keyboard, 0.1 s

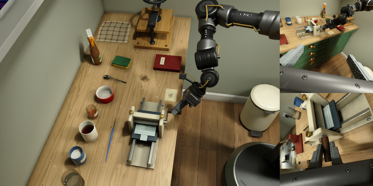R 92 945 588, -68 65 -33, 16 57 80, 19. L 427 736 225, -58 39 72, 79 4 61, 110. Camera 1068, -5 81 59, 100 7 0

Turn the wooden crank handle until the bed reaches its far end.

R> f14 w1 x4
